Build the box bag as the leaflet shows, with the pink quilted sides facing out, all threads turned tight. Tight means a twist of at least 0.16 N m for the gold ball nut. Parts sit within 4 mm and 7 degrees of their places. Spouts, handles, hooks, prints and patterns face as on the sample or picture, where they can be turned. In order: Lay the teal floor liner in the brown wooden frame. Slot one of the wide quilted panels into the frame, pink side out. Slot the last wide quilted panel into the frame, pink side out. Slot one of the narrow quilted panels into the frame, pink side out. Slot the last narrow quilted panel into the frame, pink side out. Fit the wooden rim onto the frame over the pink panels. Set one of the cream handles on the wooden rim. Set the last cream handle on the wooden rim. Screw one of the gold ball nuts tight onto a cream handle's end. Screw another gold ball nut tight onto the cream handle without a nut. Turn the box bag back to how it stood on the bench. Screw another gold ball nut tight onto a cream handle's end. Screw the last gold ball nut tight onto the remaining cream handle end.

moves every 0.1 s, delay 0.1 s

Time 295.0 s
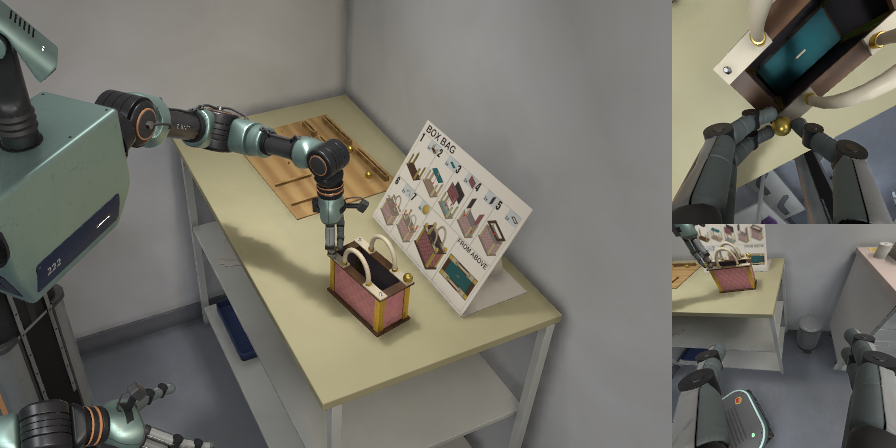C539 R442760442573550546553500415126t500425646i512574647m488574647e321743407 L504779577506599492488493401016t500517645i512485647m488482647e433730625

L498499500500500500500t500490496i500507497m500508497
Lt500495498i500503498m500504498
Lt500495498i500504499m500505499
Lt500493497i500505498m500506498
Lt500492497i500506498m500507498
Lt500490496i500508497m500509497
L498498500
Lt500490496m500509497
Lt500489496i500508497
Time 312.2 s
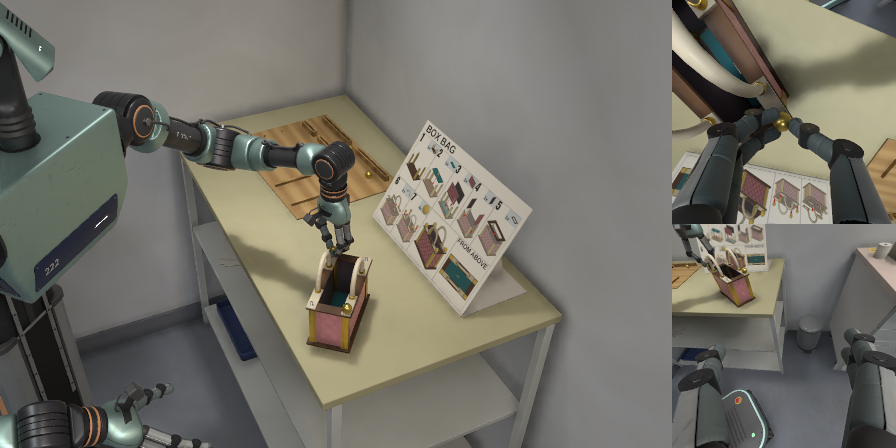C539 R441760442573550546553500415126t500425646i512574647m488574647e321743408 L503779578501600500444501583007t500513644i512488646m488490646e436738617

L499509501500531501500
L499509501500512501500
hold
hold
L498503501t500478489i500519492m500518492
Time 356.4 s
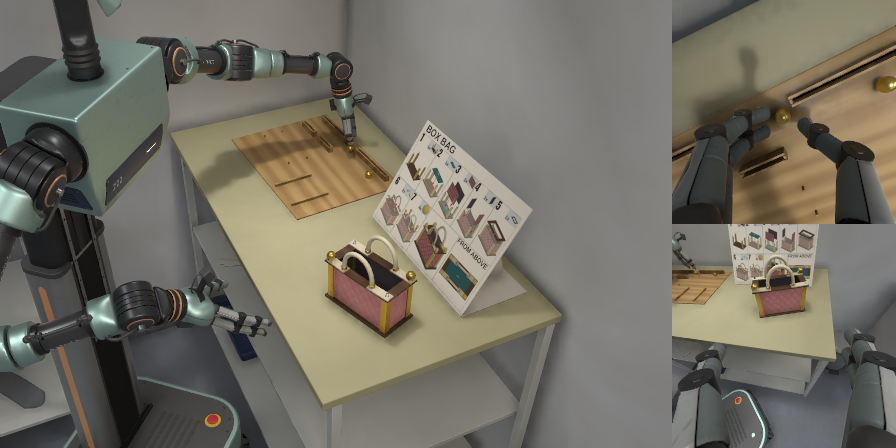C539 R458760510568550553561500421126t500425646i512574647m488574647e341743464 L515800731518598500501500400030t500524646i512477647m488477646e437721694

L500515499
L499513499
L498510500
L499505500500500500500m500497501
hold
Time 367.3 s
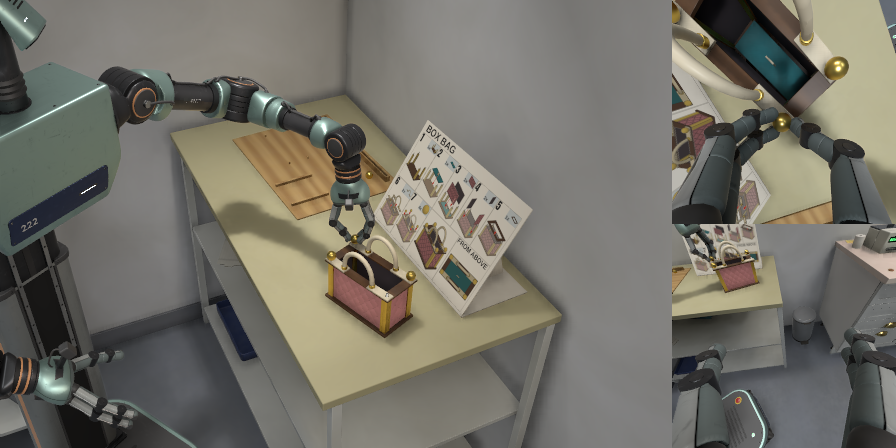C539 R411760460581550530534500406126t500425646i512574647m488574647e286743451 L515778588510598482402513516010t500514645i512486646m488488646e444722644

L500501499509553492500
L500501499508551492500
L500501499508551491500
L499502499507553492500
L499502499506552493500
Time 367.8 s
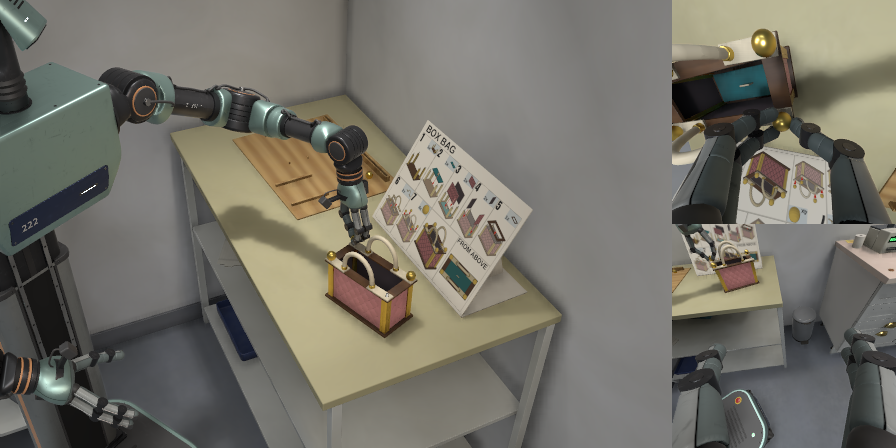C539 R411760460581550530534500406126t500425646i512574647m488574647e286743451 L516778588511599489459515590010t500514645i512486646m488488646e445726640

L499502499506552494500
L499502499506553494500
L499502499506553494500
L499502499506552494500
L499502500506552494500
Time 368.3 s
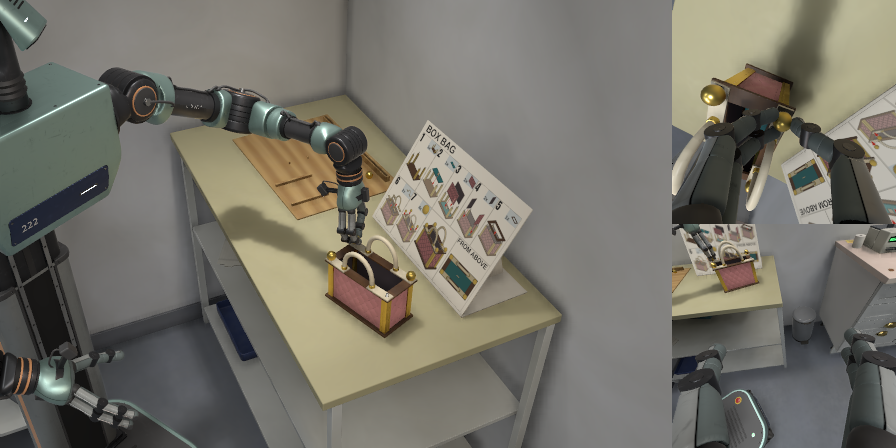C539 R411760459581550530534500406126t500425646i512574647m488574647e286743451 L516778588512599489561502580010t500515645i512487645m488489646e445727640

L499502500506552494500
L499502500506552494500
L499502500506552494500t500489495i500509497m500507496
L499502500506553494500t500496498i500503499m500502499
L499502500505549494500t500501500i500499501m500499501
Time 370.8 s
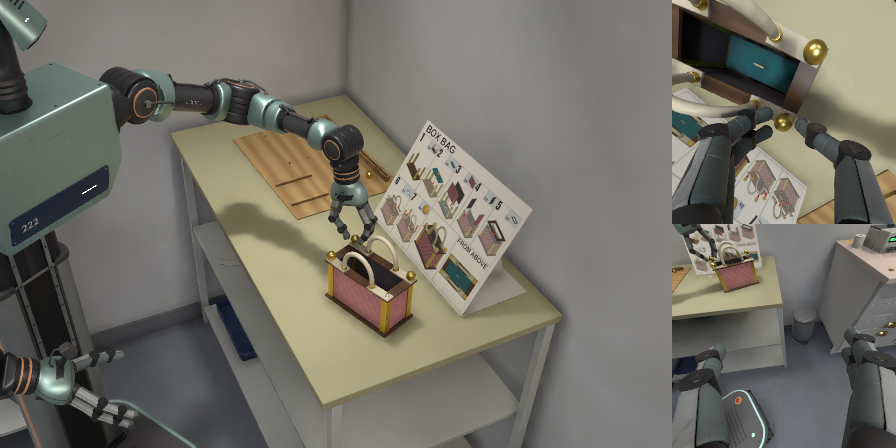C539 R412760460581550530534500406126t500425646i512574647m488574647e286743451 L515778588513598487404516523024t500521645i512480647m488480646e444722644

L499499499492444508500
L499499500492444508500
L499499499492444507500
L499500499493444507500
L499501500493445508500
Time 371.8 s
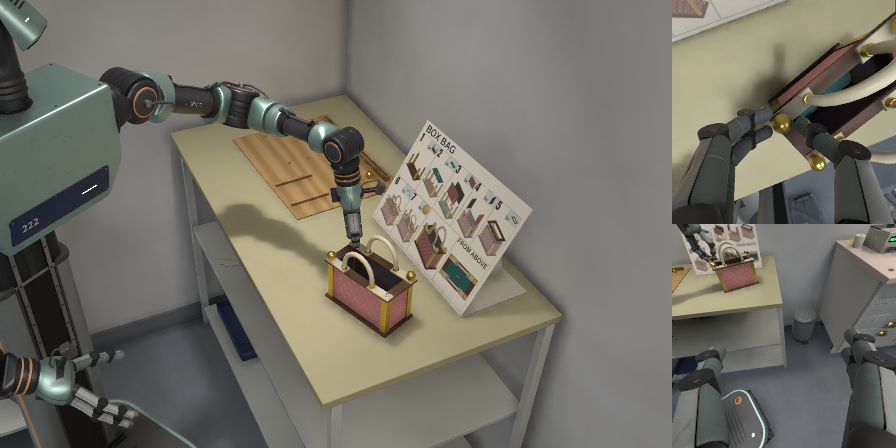C539 R412760460581550530534500406126t500425646i512574647m488574647e286743451 L516779587513598487517485403023t500520645i512480647m488480646e444724642

L499500500497465506500t500499500i500501500m500501500
L499500500500487502500t500494498i500505499m500505499
Lt500488495i500509497m500509497
L499499500500500500500t500484493i500512495m500513495
Lt500489496i500508497m500507497
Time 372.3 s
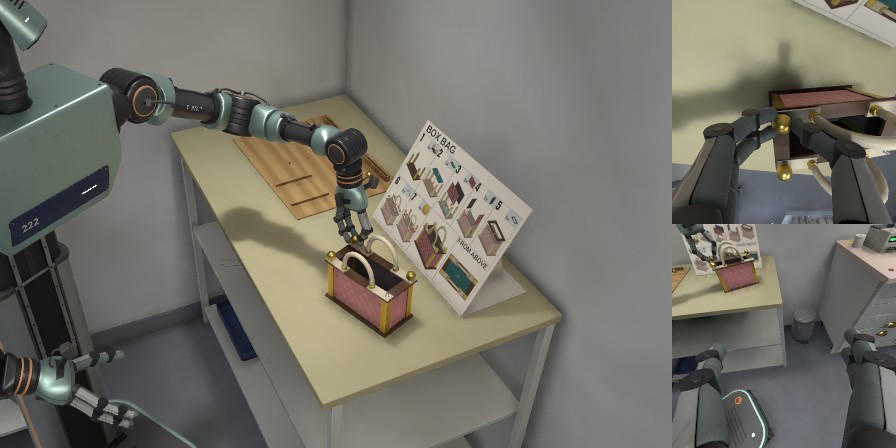C539 R412760459581550530534500406126t500425646i512574647m488574647e286743451 L516779587511599489563484424013t500515645i512485646m488485646e445728639

Lt500492497i500506498m500506498
L498499500500503499500m500505498
L498499500502521497500
L498499500505541495500
L498499500506553494500i500506498
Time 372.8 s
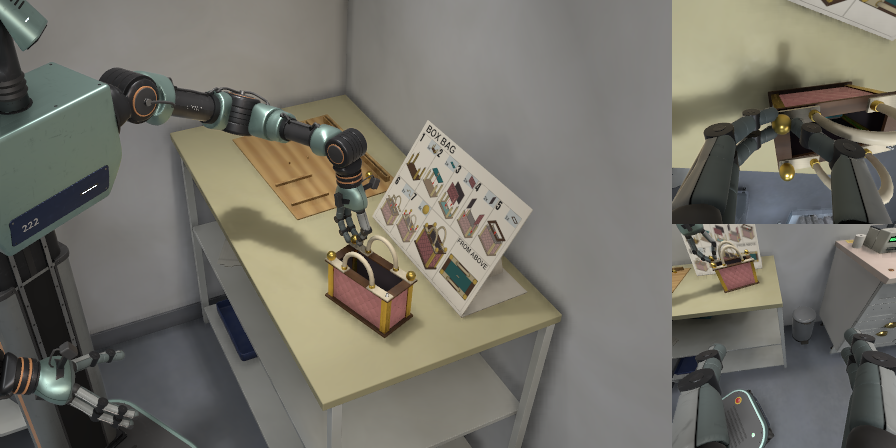C539 R412760460581550530534500406126t500425646i512574647m488574647e286743451 L516779587512599489553484417012t500515645i512485646m488486646e444727639

L498499500506556494500
L498499501506556494500
L498499501506555493500t500490496i500508497m500507498
L498499501507557493500t500493497i500506497m500505498
L498499501507556493500
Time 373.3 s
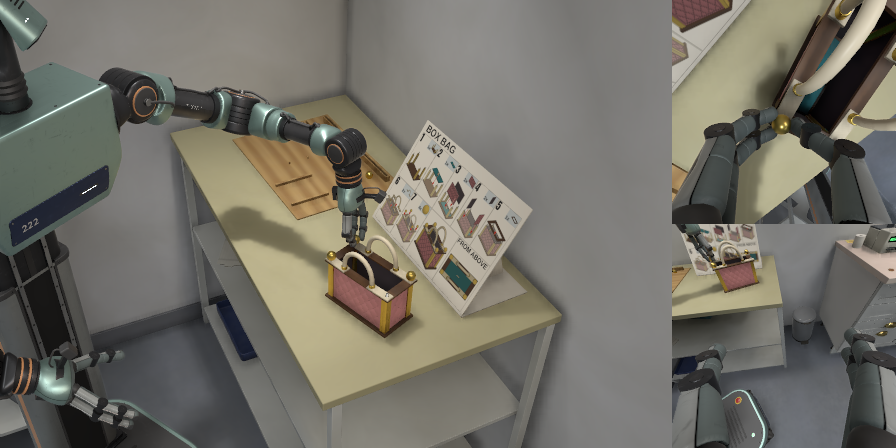C539 R411760459581550530534500406126t500425646i512574647m488574647e286743451 L516779587511599488457494410012t500515645i512485646m488485646e444727640

L499499501506555494500
L499499502506556494500t500492497i500508497m500507498
L499499502506555493500i500509497
L499499501506556493500t500492497m500508497
L500499501506555493500
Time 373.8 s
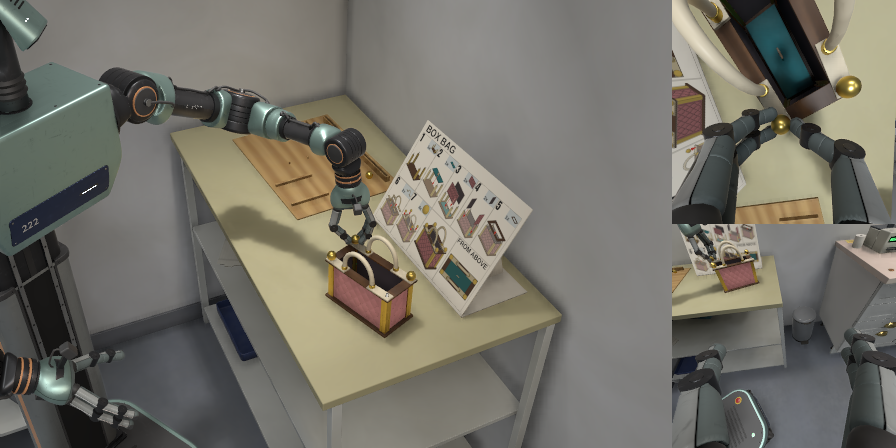C539 R411760460581550530534500406126t500425646i512574647m488574647e286743451 L515779588511599488401511501012t500514644i512485646m488485646e444726640

L500499501506556493500
L500499501507557493500t500493498
L500499500507556493500
L500499500506555493500t500492497i500510496m500509496
L499499499506556493500t500490497i500511496m500510496
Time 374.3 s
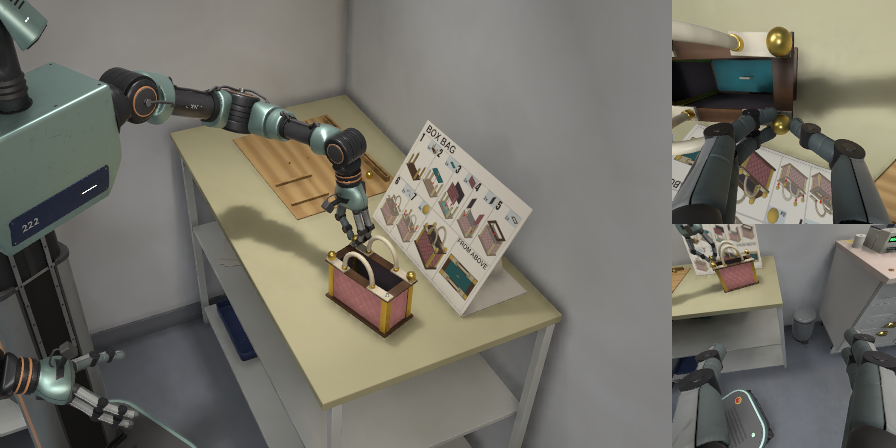C539 R412760460581550530534500406126t500425646i512574647m488574647e286743451 L516779588511599489443515581012t500514644i512485646m488485646e444726640

L499499499506557493500t500489496i500511495m500511495
L499499499506555494500
L499499499506555494500i500510496
L499499499506556494500
L499499499506556494500t500488495m500511495
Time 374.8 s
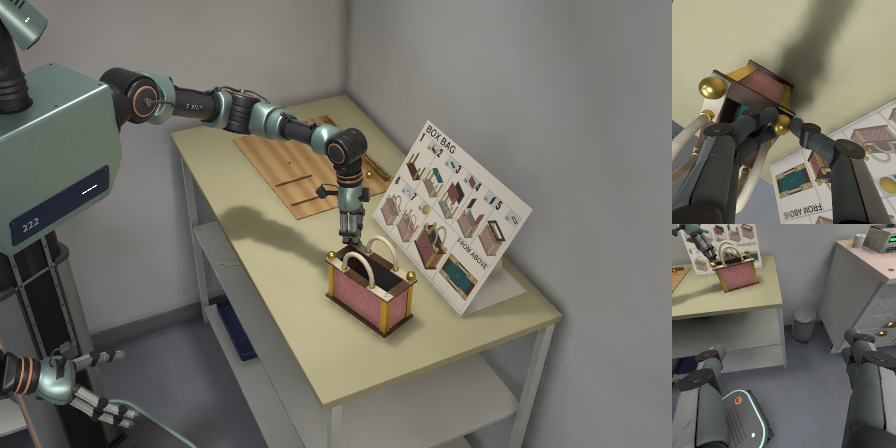C539 R412760460581550530534500406126t500425646i512574647m488574647e286743451 L516779588511599489541506591011t500514644i512486645m488485646e444727640

L499499499506556493500
L498499499506556493500
L498499499506556493500t500490496i500508498m500509497
L498499499506556493500t500496499i500503499m500503499
L498499499506553494500t500501500i500499500m500499500
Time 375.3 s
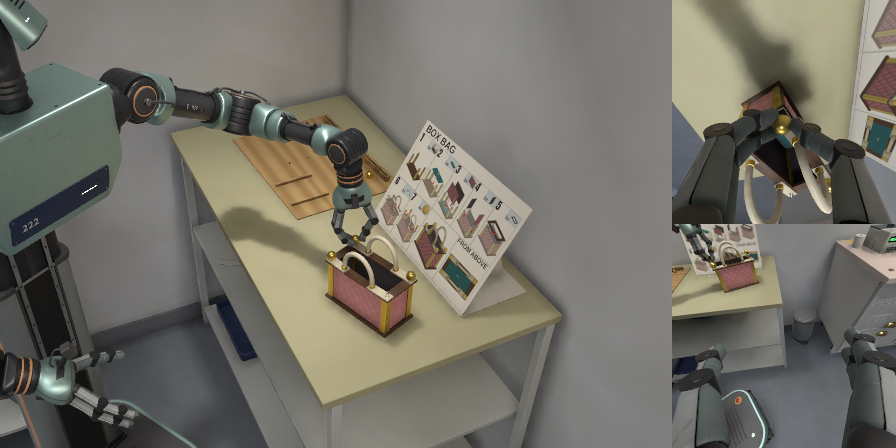C539 R412760460581550530534500406126t500425646i512574647m488574647e286743451 L517779588511599489599490511011t500515645i512486645m488486646e445727639

L498499499504534496500t500501499i500498500m500497500
L499499500501512498500t500502499i500496500m500496500
L499498501497483501500
L499497501493460503500
L499497501491448505500
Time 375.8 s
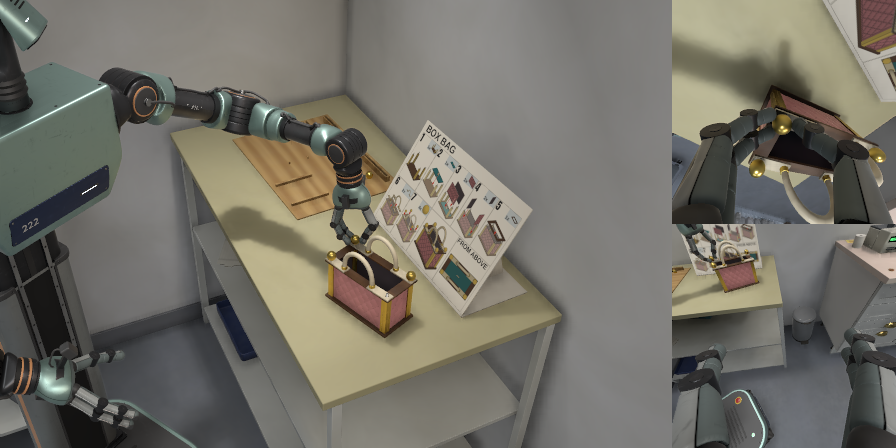C539 R412760460581550530534500406126t500425646i512574647m488574647e286743451 L516779587512599488594485470018t500518644i512483645m488483646e444727640

L498497502492445506500t500501500m500499500
L498497502492444507500t500502501i500499501
L499497501492444507500t500502501m500498500
L499497500492444508500t500502501i500498501
L498497500493446508500
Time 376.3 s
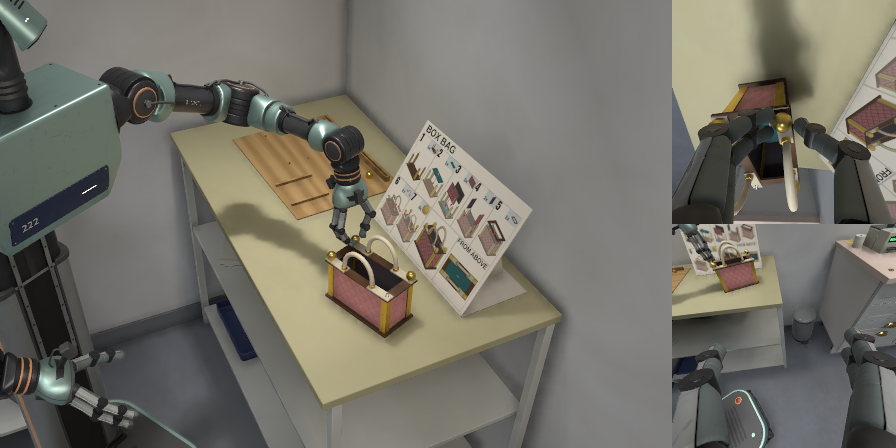C539 R411760460581550530534500406126t500425646i512574647m488574647e286743451 L516778588514598486570500572022t500520645i512481646m488481646e444723643

L498498501492444508500t500501500
L498498501492444507500
L498499500493445507500
L497499500492445508500
L498499500492445508500
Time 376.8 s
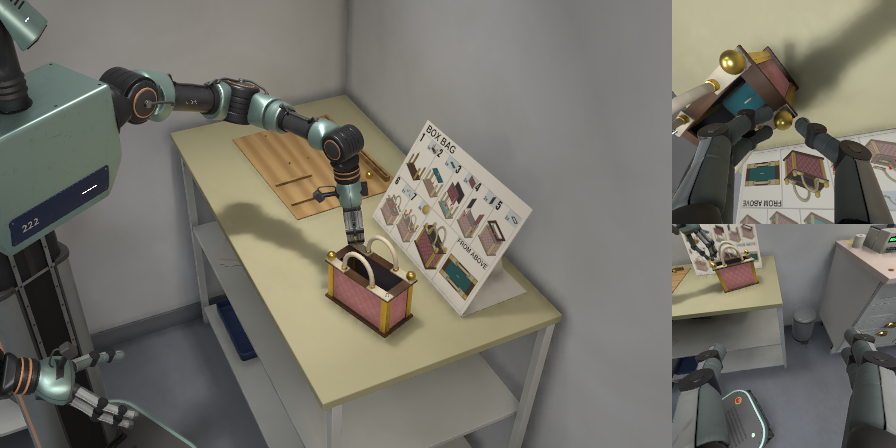C539 R412760460581550530534500406126t500425646i512574647m488574647e286743451 L516778588514598487484515598024t500521645i512480646m488480646e444722643

L498499500492444508500
L498499499492445507500
L498499499493446507500
L499498499493445508500
L499498499492445508500
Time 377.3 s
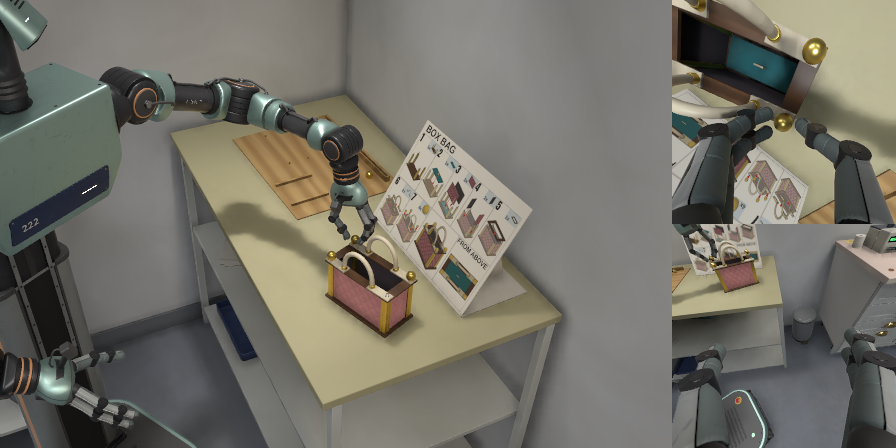C539 R412760460581550530534500406126t500425646i512574647m488574647e286743451 L515778588514598487408517534024t500521645i512480646m488480646e444722644

L499499500492444507500
L499499500493445507500
L499500500493445507500
L499500499492445508500
L499501500492444508500
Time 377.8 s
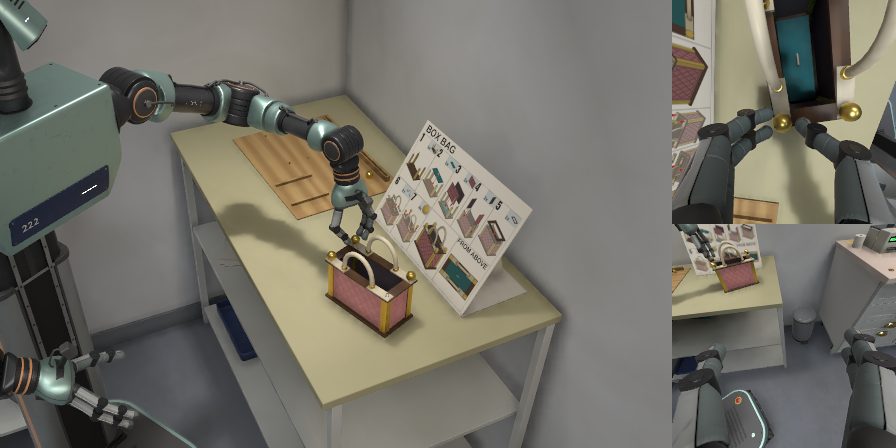C539 R412760460581550530534500406126t500425646i512574647m488574647e286743451 L515778587514598487422502437024t500521645i512480646m488480646e444723643

L500501500492445507500
L500500500493444507500
L500500500493446507500t500498500i500502500m500501500
L500500500494445508500t500495500i500504500m500504500
L500500500495446509500i500504500
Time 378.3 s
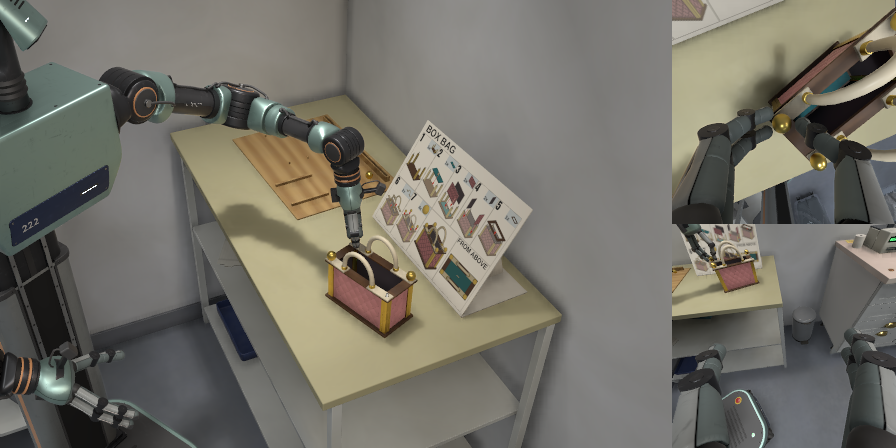C539 R412760460581550530534500406126t500425646i512574647m488574647e286743451 L516779587514598487524484404022t500520645i512481646m488480646e444725641

L500500500497463507500t500496500i500504500m500504500
L499500500499484503500t500499500i500501500m500499500
Lt500494498i500504499m500504499
Lt500488495i500508497m500508497
Lt500486494i500510496m500510497
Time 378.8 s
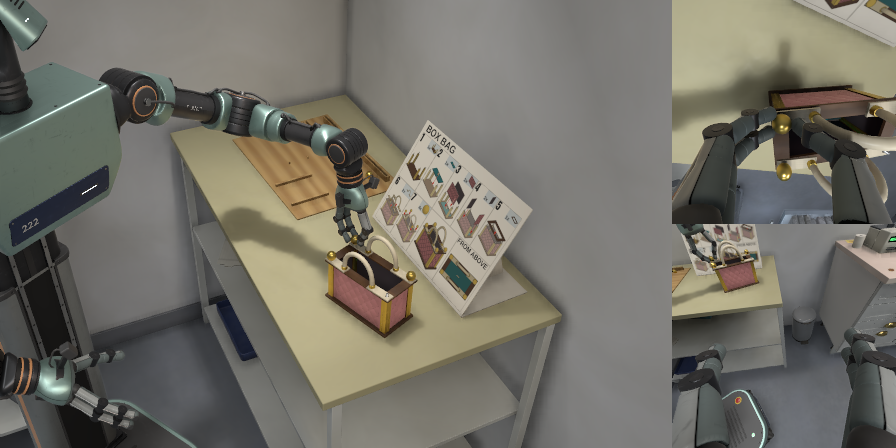C539 R412760459581550530534500406126t500425646i512574647m488574647e286743451 L516779587511599489563484424016t500516645i512484646m488483646e445728639

Lt500486494i500511496m500509497
L498499500500502499500t500487494i500510496m500507497
L498499500502518498500t500491496i500507497m500505498
L498499500504540496500
L498499500506552494500t500489495i500508497m500506498
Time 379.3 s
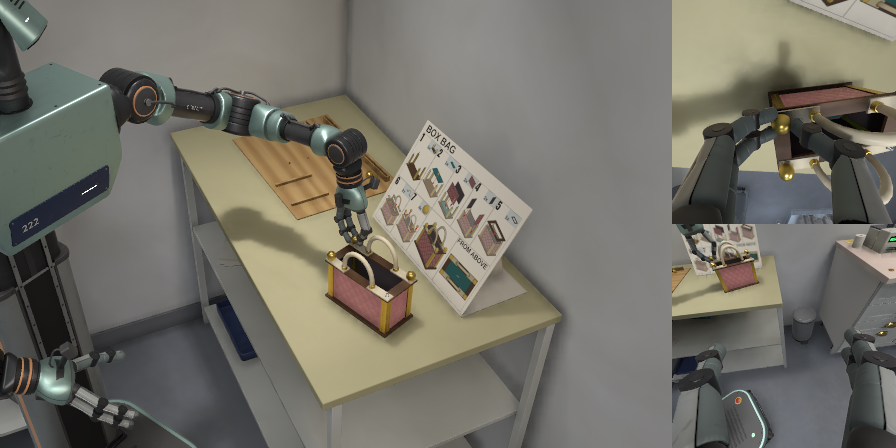C539 R412760460581550530534500406126t500425646i512574647m488574647e286743451 L516779587511599489548485414013t500515645i512485646m488485645e445728639

L498499500506556493500t500490496
L498499501506556493500t500488495i500509497m500507498
L498499501506555493500t500487494i500511496m500509497
L498499501507556493500t500491496i500508497m500506498
L498499501507557493500t500492497m500505498
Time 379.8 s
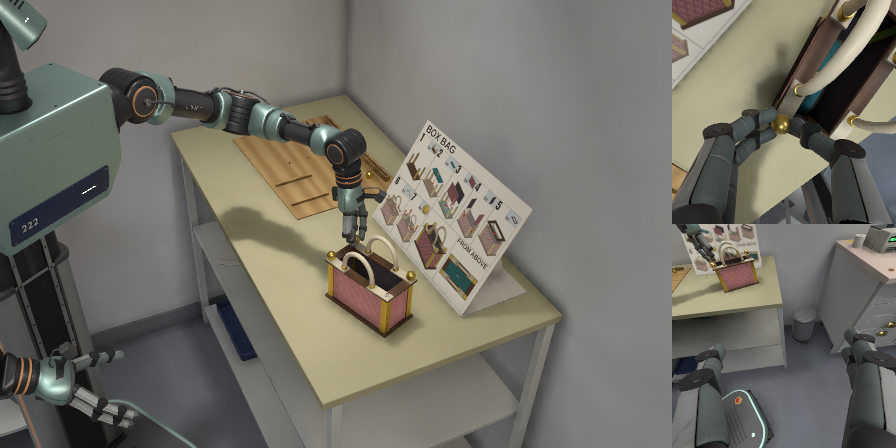C539 R411760459581550530534500406126t500425646i512574647m488574647e286743451 L516779587511599488459494409012t500514644i512485646m488485645e444727640

L499499502507557494500
L499499502506556494500m500506498
L499499501506555493500
L499499501506555493500
L500499501506555493500t500492497m500508497
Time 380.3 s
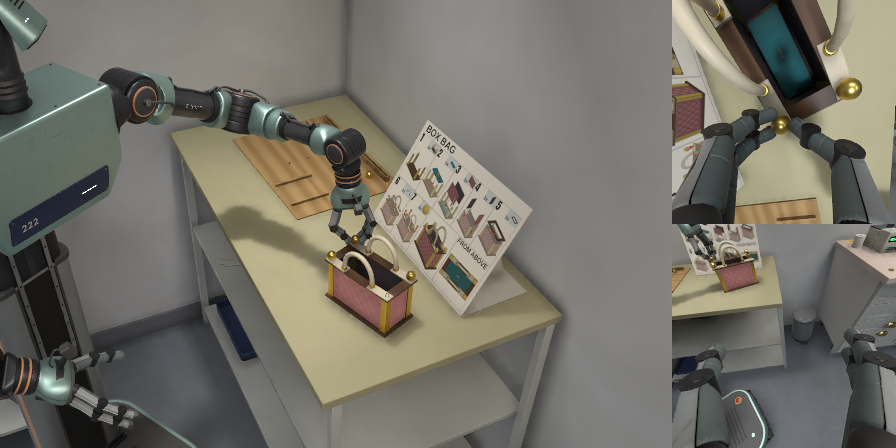C539 R412760460581550530534500406126t500425646i512574647m488574647e286743451 L515779587511599489401510489012t500514644i512485646m488484646e444726640

L500499501506555493500m500507497
L500499500506556493500t500493498
L500499500506555494500m500508497
L500499499506555494500t500491497i500509496m500509496
L500500499506555493500t500490496i500510496m500510496
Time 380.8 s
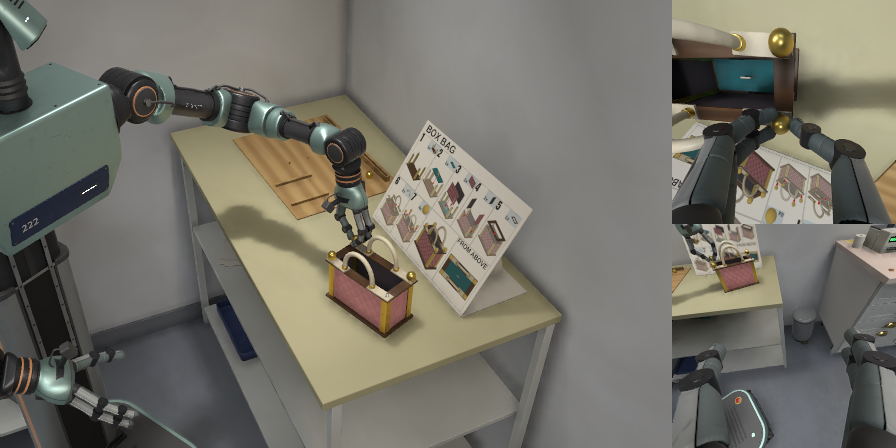C539 R411760460581550530534500406126t500425646i512574647m488574647e286743451 L516779588511599488441516580012t500514644i512485646m488484646e444726640

L499500499506555493500t500488495i500511496m500511495
L499499499507557493500
L499499499506556493500
L499500499506555494500
L498500499506556494500
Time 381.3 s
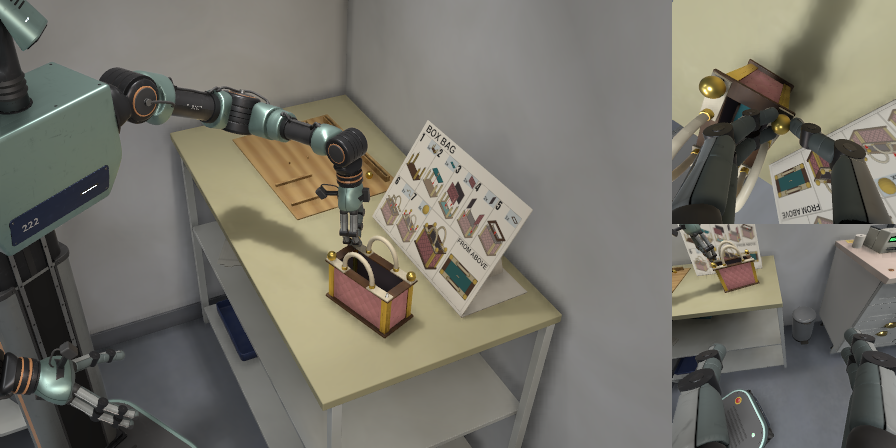C539 R412760460581550530534500406126t500425646i512574647m488574647e286743451 L516779588511599489540506592011t500514644i512486645m488485646e444727640

L498499498506556494500
L498500498506556493500
L498500499506555493500t500489496i500508498m500509497
L498500499506556493500t500495498i500503499m500503499
L498500499506555494500t500500499i500499500m500499500
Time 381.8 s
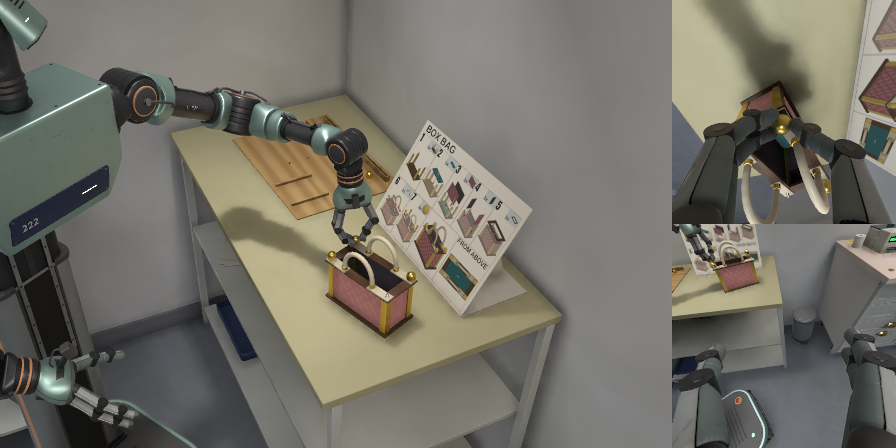C539 R412760460581550530534500406126t500425646i512574647m488574647e286743451 L517779588512599489599490514011t500515645i512487645m488486645e445727639

L498499499504537496500t500501499i500498500m500497500
Lt500501499i500497500m500496500
L498498500498486501500
L498498501493462502500i500498500m500499500
L498497502492449504500
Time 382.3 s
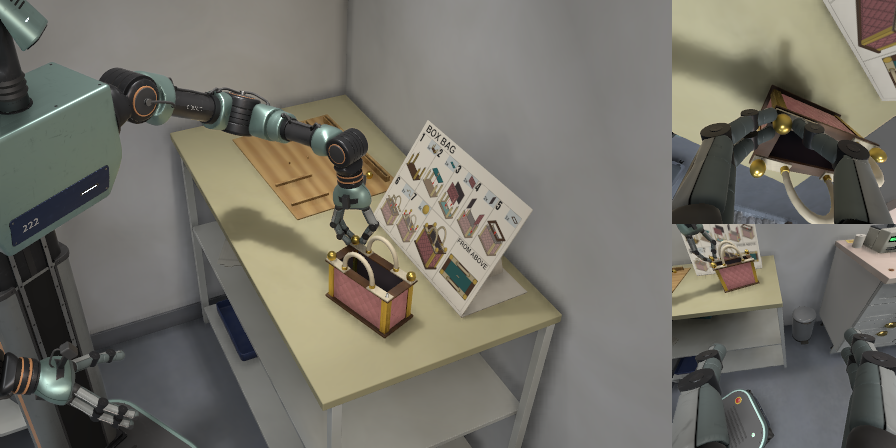C539 R412760460581550530534500406126t500425646i512574647m488574647e286743451 L516779587512599488596486477018t500518644i512484645m488482645e444725641

L498497502492445506500
L499497501492444507500
L499497501492444508500
L499497501492445508500
L498497501492445508500
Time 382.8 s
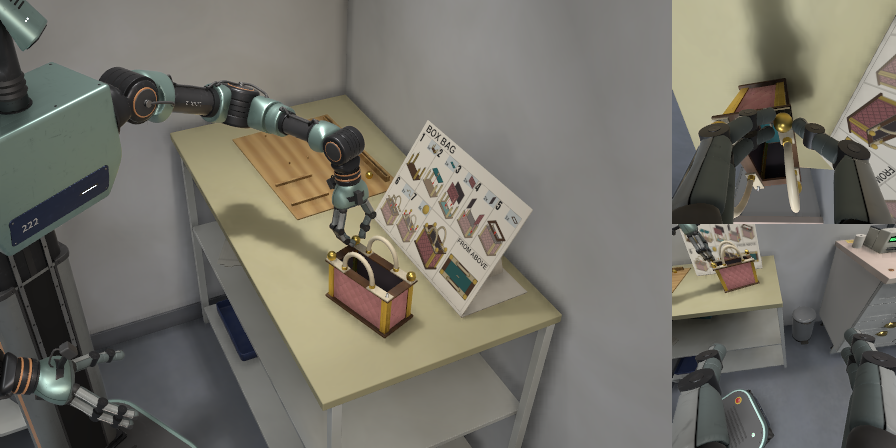C539 R411760460581550530534500406126t500425646i512574647m488574647e286743451 L516778588514598486578498563018t500518644i512483645m488482645e444723643

L498498501492444508500t500502501i500499501m500499501
L498498500493446507500t500503501i500498501
L498499500493446507500i500498501m500498501
L498499500493445508500t500502501i500498501
L498499500492445508500
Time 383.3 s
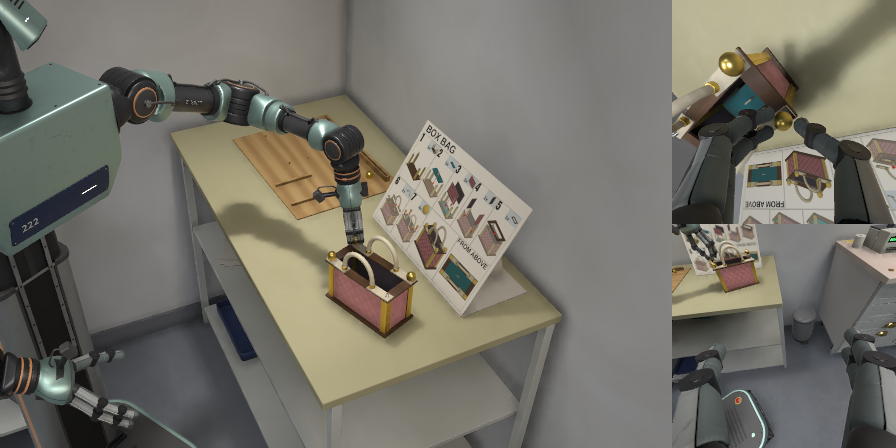C539 R412760460581550530534500406126t500425646i512574647m488574647e286743451 L516778588514598487477516596022t500520645i512481646m488481646e444722643

L498499499492444507500
L498498500493445507500
L498498500492446508500
L498499499492444508500
L499499499493445507500
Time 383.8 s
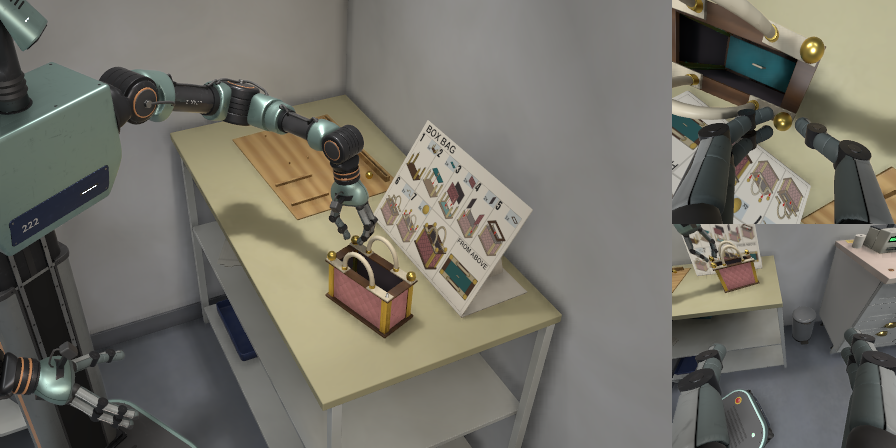C539 R412760460581550530534500406126t500425646i512574647m488574647e286743451 L515778588513598486408517536023t500521646i512480647m488480646e444722643

L499499499493444507500
L499499499492444507500
L499500499492445508500
L499500500492444508500
L499500500492444508500
